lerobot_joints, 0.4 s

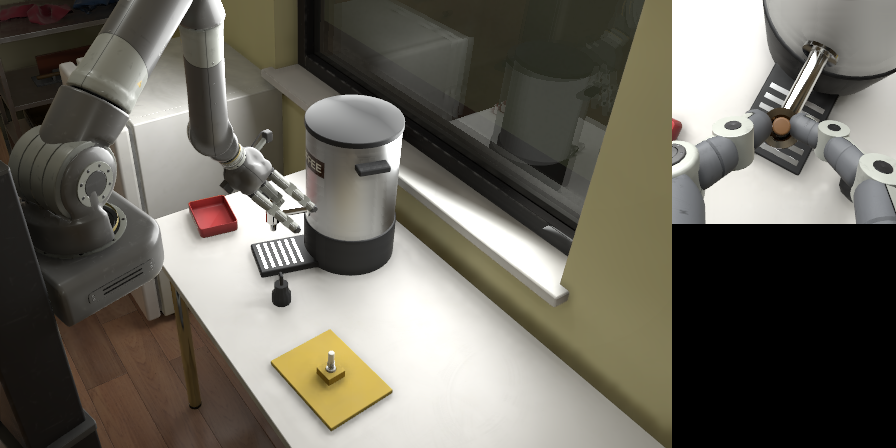R joints -13 48 9 124 47 -34 80, 595 139 202, 55 -4 -84, -7 -100 0, 12, tips 0 -21 176, 30 125 157, 0 14 179, -30 125 157. Torso joints 930. Camera -319 -866 1163, 60 52 -61, 67 -74 3
{"j1.pos": -13.3, "j2.pos": 48.4, "j3.pos": 8.5, "j4.pos": 123.5, "j5.pos": 47.4, "j6.pos": -34.0, "j7.pos": 79.6, "grip.pos": 8, "thumb_x.pos": 0.0, "thumb_y.pos": -21.3, "thumb_z.pos": 175.8, "index_x.pos": 30.3, "index_y.pos": 125.0, "index_z.pos": 156.5, "middle_x.pos": 0.0, "middle_y.pos": 13.5, "middle_z.pos": 178.8, "ring_x.pos": -30.3, "ring_y.pos": 124.8, "ring_z.pos": 156.7, "t1.pos": 930.1}

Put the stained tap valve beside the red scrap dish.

{"j1.pos": -13.3, "j2.pos": 48.9, "j3.pos": 8.7, "j4.pos": 123.2, "j5.pos": 47.2, "j6.pos": -34.3, "j7.pos": 79.9, "grip.pos": 0, "thumb_x.pos": 0.0, "thumb_y.pos": -10.1, "thumb_z.pos": 172.0, "index_x.pos": 30.3, "index_y.pos": 121.4, "index_z.pos": 159.6, "middle_x.pos": 0.0, "middle_y.pos": -2.1, "middle_z.pos": 170.9, "ring_x.pos": -30.3, "ring_y.pos": 121.3, "ring_z.pos": 159.7, "t1.pos": 930.0}
